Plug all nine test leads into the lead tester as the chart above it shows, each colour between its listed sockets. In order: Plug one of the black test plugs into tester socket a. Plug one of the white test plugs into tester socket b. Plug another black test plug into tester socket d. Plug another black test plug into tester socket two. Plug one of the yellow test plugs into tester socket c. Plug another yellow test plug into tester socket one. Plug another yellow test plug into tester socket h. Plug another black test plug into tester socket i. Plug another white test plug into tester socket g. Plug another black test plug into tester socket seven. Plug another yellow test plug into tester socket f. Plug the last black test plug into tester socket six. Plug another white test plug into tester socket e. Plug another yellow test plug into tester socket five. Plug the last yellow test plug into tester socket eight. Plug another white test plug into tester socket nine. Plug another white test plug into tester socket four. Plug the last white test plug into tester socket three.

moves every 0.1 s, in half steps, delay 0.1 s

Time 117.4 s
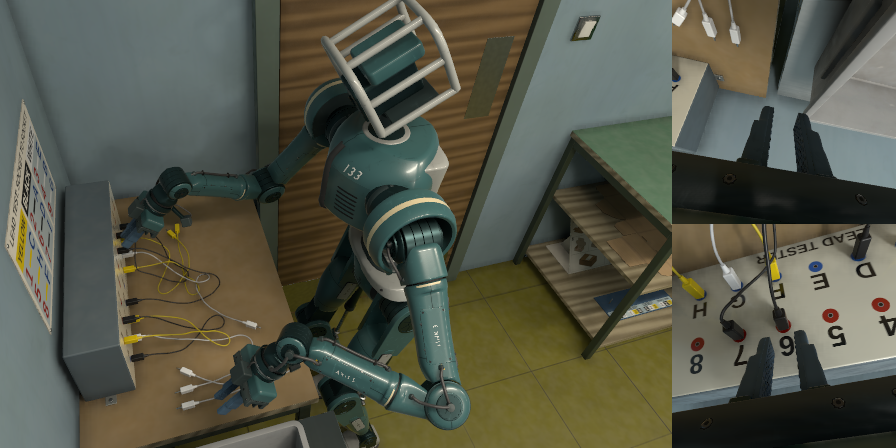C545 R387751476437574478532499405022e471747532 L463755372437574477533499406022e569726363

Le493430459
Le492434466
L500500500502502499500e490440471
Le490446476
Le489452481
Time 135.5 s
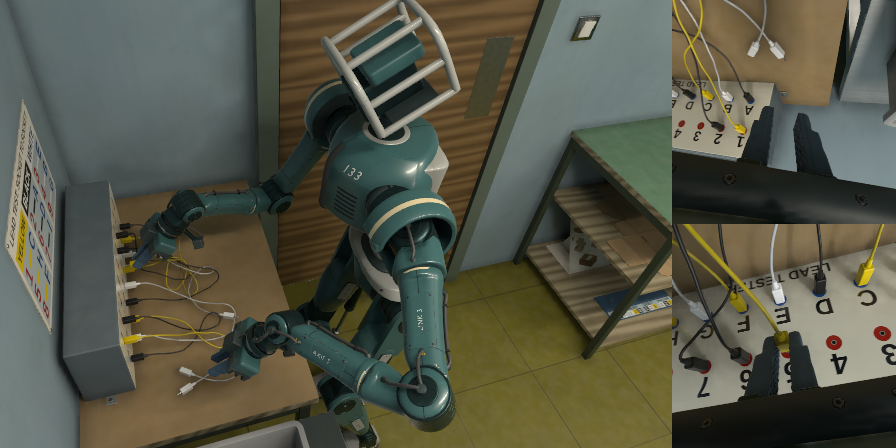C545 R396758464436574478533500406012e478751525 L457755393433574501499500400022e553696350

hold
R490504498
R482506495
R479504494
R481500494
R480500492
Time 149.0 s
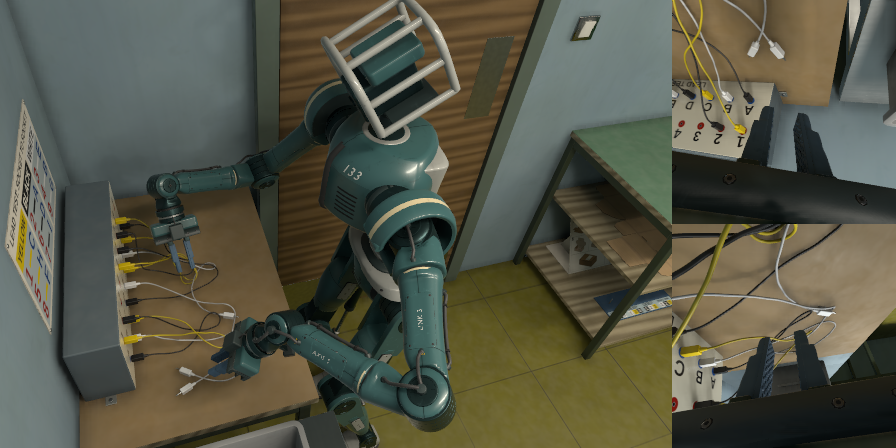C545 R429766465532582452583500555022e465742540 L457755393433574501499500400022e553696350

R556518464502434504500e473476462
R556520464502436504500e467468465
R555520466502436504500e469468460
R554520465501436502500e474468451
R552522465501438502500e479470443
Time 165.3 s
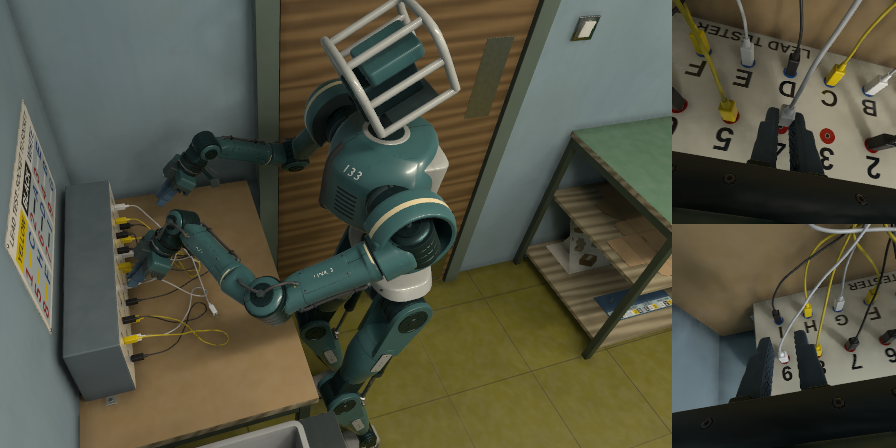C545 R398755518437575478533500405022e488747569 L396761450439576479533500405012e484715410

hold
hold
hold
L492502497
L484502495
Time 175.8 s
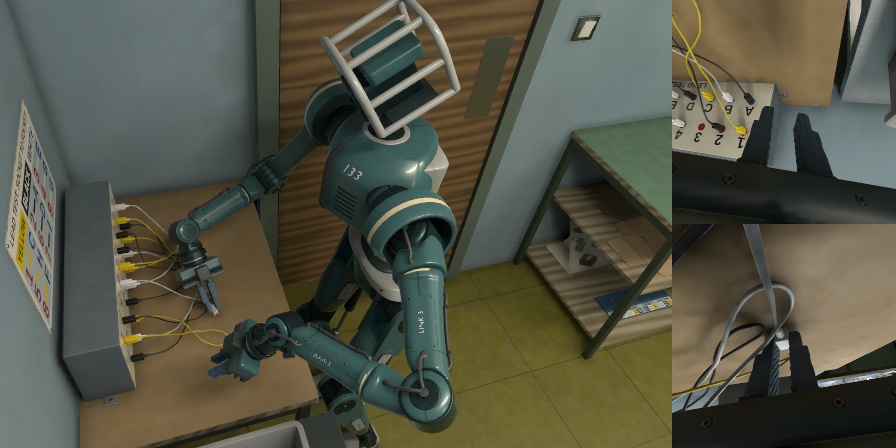C545 R445788451538574445582500557012e472748539 L457755393433574502497500400022e554699350

R503434474500516500500
R478432482500538500500
R459446484500558500500
R453458485500566500500e524516508
R451464486500568500500
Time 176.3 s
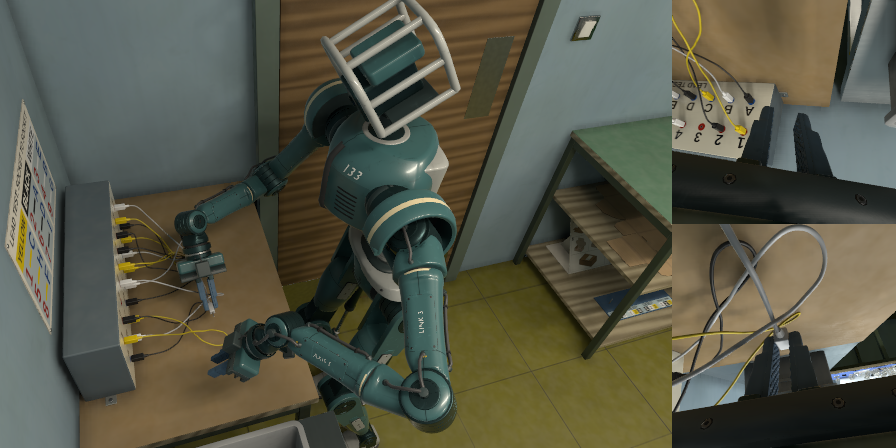C545 R442774445519575436596500528012e474749541 L457755392433574502497500400022e554699350

R451466486500568500500
R450466489500568500500
R451468491500568500500
R452468492500570500500
R452466492501570502500e521510443
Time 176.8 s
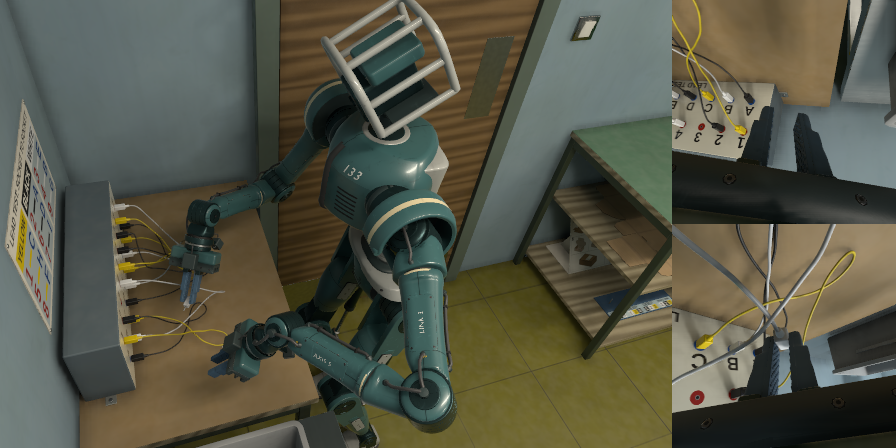C545 R429764442478574437594500467012e479752535 L457755392433574502497500400022e554699350

R453466494501568502500
R454468496502568499500
R452468497502570499500
R448472494501570502500
R445482493501564502500
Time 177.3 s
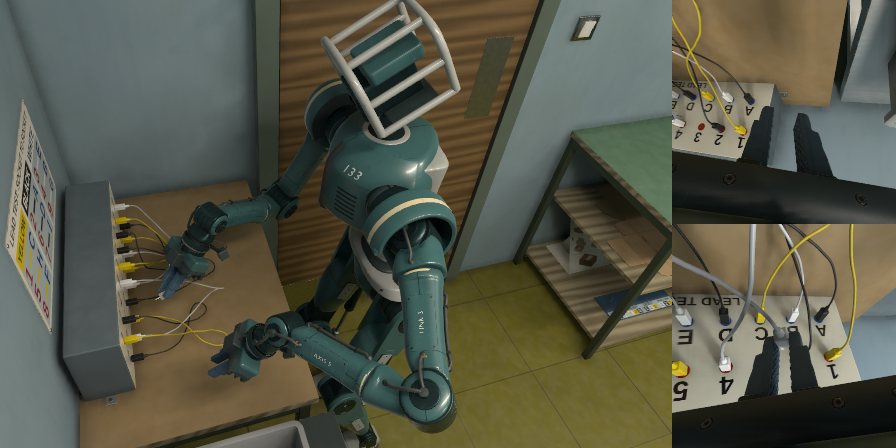C545 R416755441445574462556499417012e482751516 L457755392433574502498500400022e554699350

R444506490503542501500
R449526487502520499500
R467524492500506500500
hold
hold
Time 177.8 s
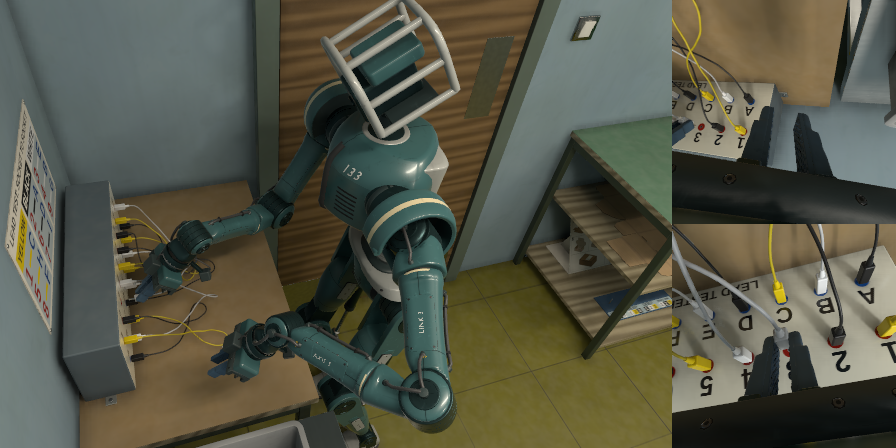C545 R404758438437574478532500405012e479746508 L457755392433574502498500400022e554699350

hold
R491504495
R482504491
R477502489
R478500491
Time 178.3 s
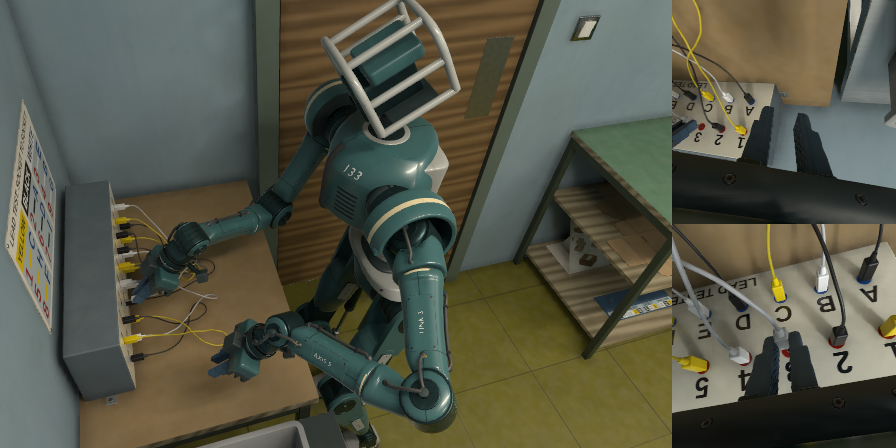C545 R402758437437574478533500405012e477745506 L457755392433574502497500400022e554699350

R484500495
hold
hold
hold
R492502497
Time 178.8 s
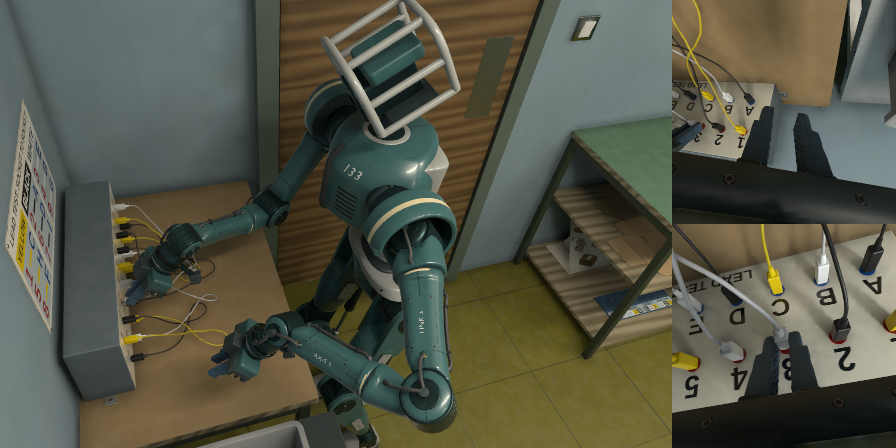C545 R399758436437574478533500405012e476744506 L457755392433574502497500400022e554699350

R486502494
R475502490499500503500
R467502487498500505500
R471502490
hold
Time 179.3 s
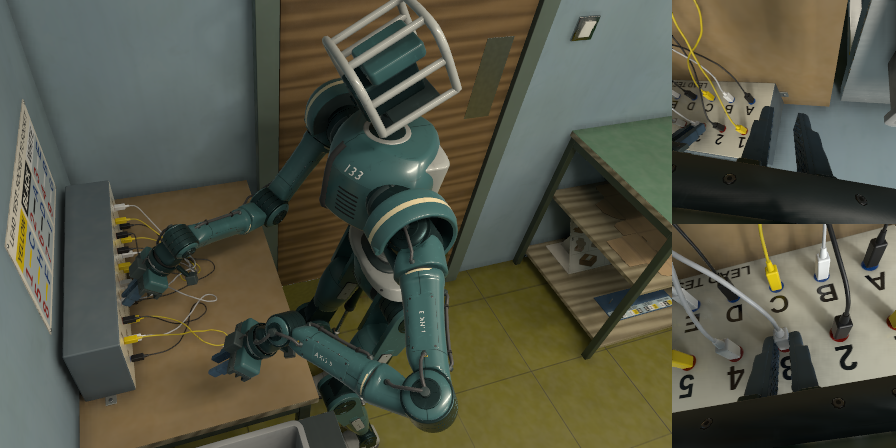C545 R397758436437575479532500405012e474742504 L457755393433574502497500400022e554699350

hold
hold
R491502495497500504500
R502502499499500503500
R504502500
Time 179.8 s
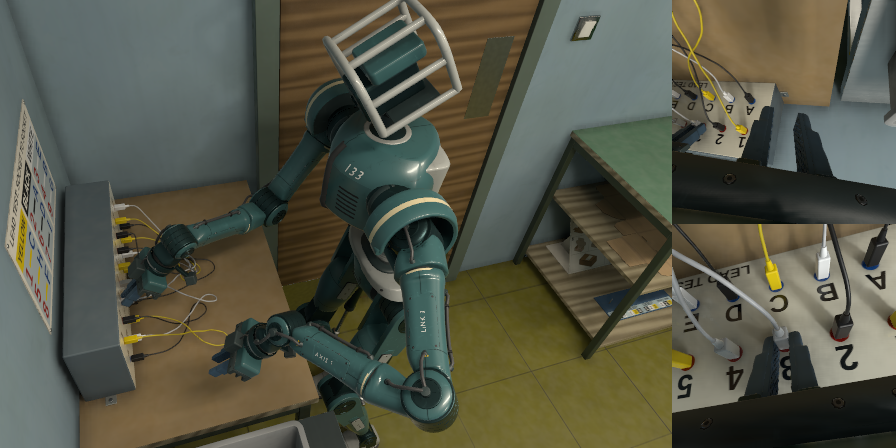C545 R397758436437575479532500405012e475742504 L457755393433574502497500400022e554699350

hold
hold
hold
R504502498499500498510
hold
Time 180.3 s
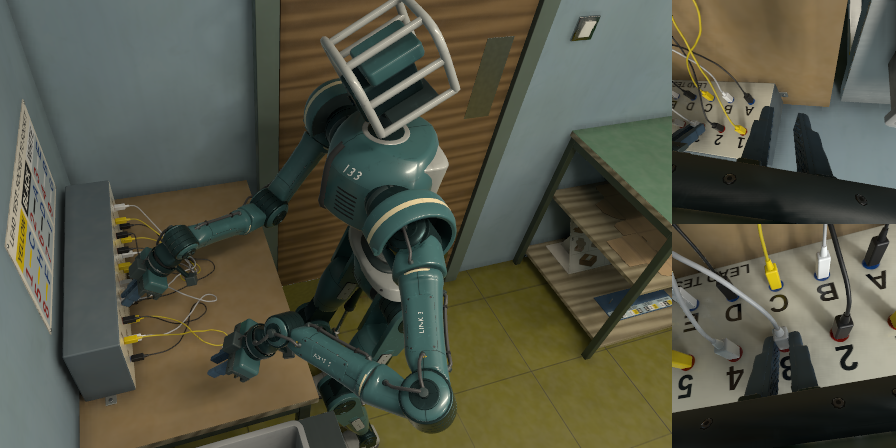C545 R397758436436574479532500405012e475742505 L457755392433574502497500400022e554699350

hold
R501500502
R501496502
R511472504
R519448506
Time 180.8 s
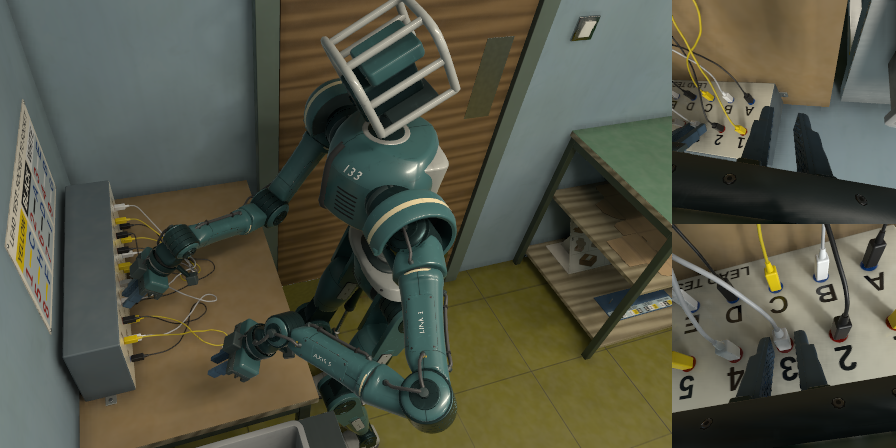C545 R398756436437574478532500405022e475743505 L457755392433574502497500400022e554699350

R516458505
hold
L500500500
hold
R504496503
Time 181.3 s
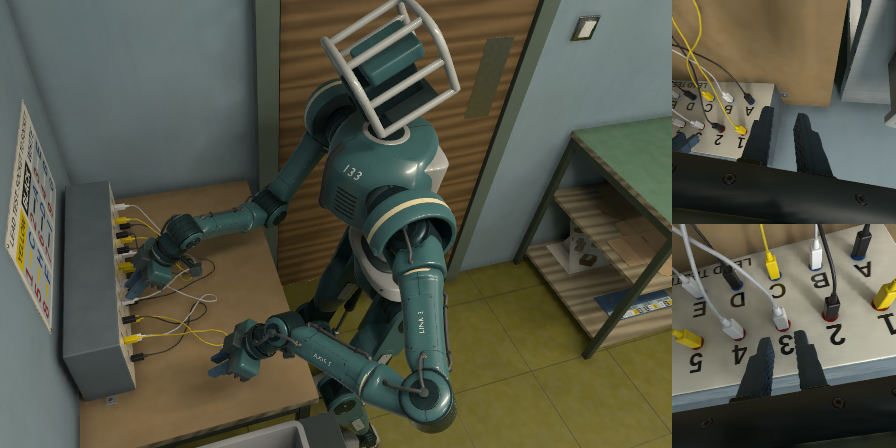C545 R400751437437574478532500405022e475742504 L457755392433574502497500400022e554699350

R529480523
R554466547
R558466572
R544476590e517532561
R534482597502500499500
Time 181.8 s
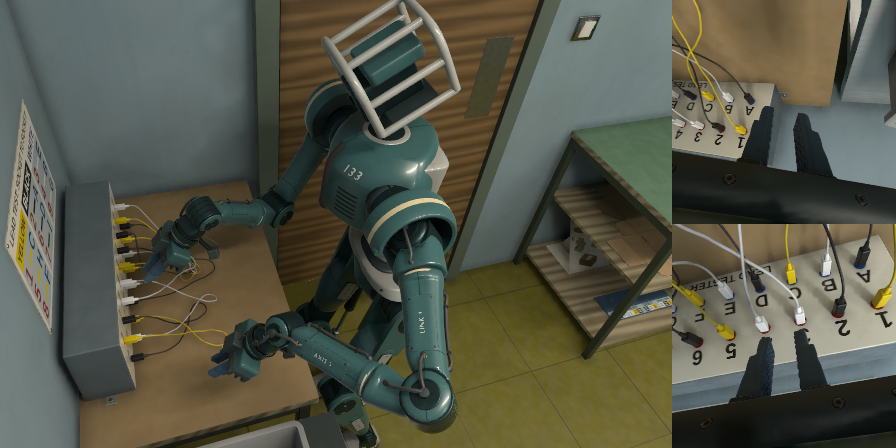C545 R411744450436574478532499405022e480749513 L457755392433574502497500400022e554699350

R533484600
R533484600
R534482601
R533482600
R531484594
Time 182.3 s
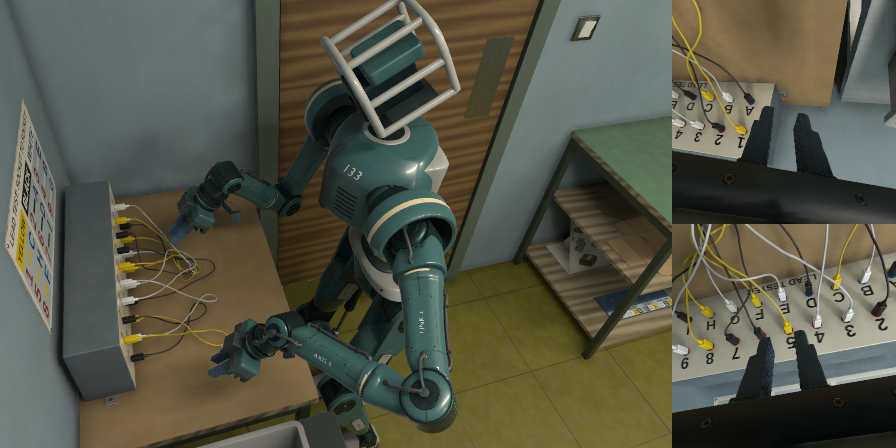C545 R421740477437574478533500406022e485755530 L457755392433574502497500400022e554699350

R518490560
hold
R499500503
hold
hold
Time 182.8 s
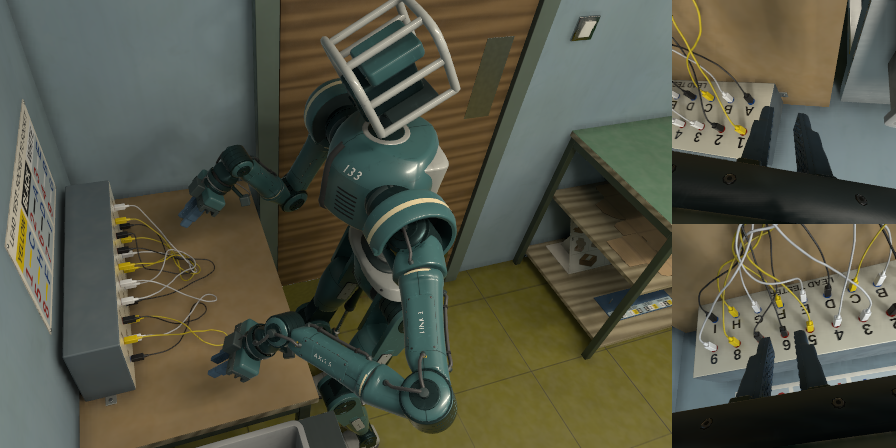C545 R423738484437574478533500405022e487756535 L457755392433574502497500400022e554699350

hold
hold
hold
hold
hold
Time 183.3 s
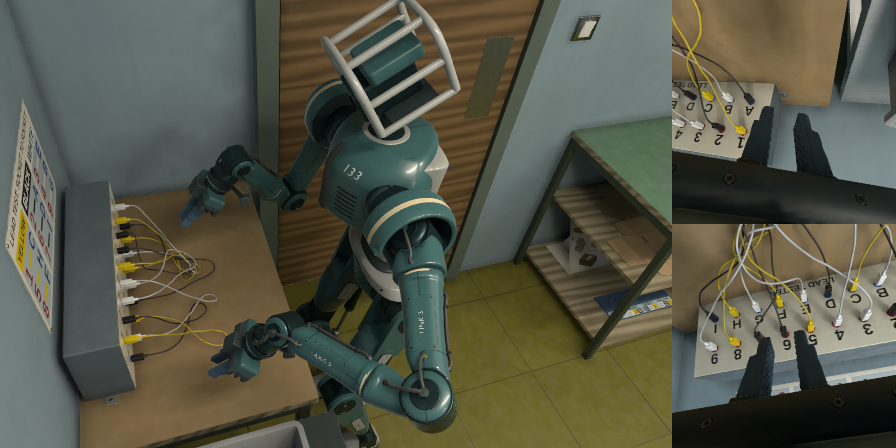C545 R423738484437574478532500405022e487756535 L457755392433574502497500400022e554699350

hold
